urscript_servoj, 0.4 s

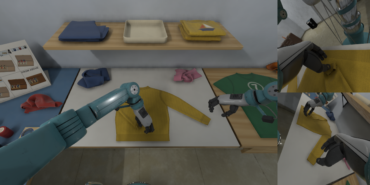R joints 16 47 -4 89 78 -77 -56, 440 -376 123, 0 0 -100, 55 83 1, 36, tips 15 21 124, 21 72 125, 4 73 125. L joints 51 -1 -61 49 78 -83 -97, 403 -24 34, 0 0 -100, 70 71 0, 26, tips 15 -27 124, 21 -67 126, 4 -68 125. Torso joints 392. Base. Head 0 50. Camera 119 0 645, 65 0 -76, 0 -100 0
servoj([0.2754, 0.8209, -0.0642, 1.5556, 1.3580, -1.3384, -0.9739]) # right
rq_move(159) # right
set_thumb([0.015, 0.021, 0.124]) # right
set_index([0.021, 0.072, 0.125]) # right
set_middle([0.004, 0.073, 0.125]) # right
servoj([0.8953, -0.0168, -1.0690, 0.8515, 1.3542, -1.4488, -1.6980]) # left
rq_move(186) # left
set_thumb([0.015, -0.027, 0.124]) # left
set_index([0.021, -0.067, 0.126]) # left
set_middle([0.004, -0.068, 0.125]) # left
set_torso([0.392])
set_base([0.000, 0.000, 0.0000])
set_head([-0.0005, 0.8669])

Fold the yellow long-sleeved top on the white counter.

servoj([0.2798, 0.8182, -0.0675, 1.5499, 1.3560, -1.3377, -0.9765]) # right
rq_move(176) # right
set_thumb([0.015, 0.026, 0.124]) # right
set_index([0.021, 0.068, 0.125]) # right
set_middle([0.004, 0.068, 0.125]) # right
servoj([0.8915, -0.0023, -1.0655, 0.8891, 1.3536, -1.4535, -1.6693]) # left
set_base([0.000, 0.000, 0.0001])
set_head([-0.0012, 0.8644])
